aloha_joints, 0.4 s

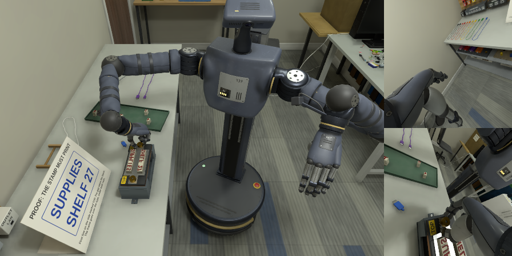R joints 95 55 -102 95 122 -102 -123, 425 -287 924, 2 0 -100, -96 27 -2, 26, tips 15 26 124, 23 67 125, 7 67 125, -10 39 65, -21 39 59. L joints 73 73 -37 121 78 -97 40, 461 339 1114, 0 0 -100, -100 0 0, 96, tips 15 12 123, 21 -106 124, 4 -106 125, -12 -107 122, -28 -104 102. Torso joints 648. Base. Camera 998 241 1690, -66 -32 -67, -44 90 0
[1.277, 1.272, -0.648, 2.104, 1.366, -1.696, 0.699, 1.00, 0.015, 0.012, 0.123, 0.021, -0.106, 0.124, 0.004, -0.106, 0.125, -0.012, -0.107, 0.122, -0.028, -0.104, 0.102, 1.657, 0.954, -1.773, 1.655, 2.132, -1.786, -2.153, 0.27, 0.015, 0.026, 0.124, 0.023, 0.067, 0.125, 0.007, 0.067, 0.125, -0.010, 0.039, 0.065, -0.021, 0.039, 0.059, 0.648, 0.000, 0.000, 0.000]

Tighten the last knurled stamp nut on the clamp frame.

[1.277, 1.273, -0.647, 2.104, 1.367, -1.696, 0.699, 1.00, 0.015, 0.012, 0.123, 0.021, -0.106, 0.124, 0.004, -0.106, 0.125, -0.012, -0.107, 0.122, -0.028, -0.104, 0.102, 1.658, 0.955, -1.773, 1.659, 2.129, -1.786, -2.145, 0.21, 0.015, 0.030, 0.125, 0.023, 0.064, 0.126, 0.007, 0.062, 0.125, -0.010, 0.041, 0.066, -0.021, 0.039, 0.059, 0.648, 0.000, 0.000, 0.000]
